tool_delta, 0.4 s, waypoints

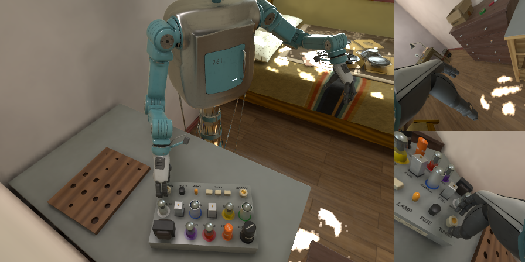R -135 724 454, 1 100 -1, -14 -1 -99, 42, tips 14 19 124, 23 75 125, 6 77 125. L 614 611 851, 0 100 0, -47 0 88, 96, tips 15 12 123, 21 -106 124, 4 -106 125. Base. Camera 816, -2 70 72, 100 3 0

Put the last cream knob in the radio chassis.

R504493407501500501504t500497500i500501500m500500500 L500500500 B500500500
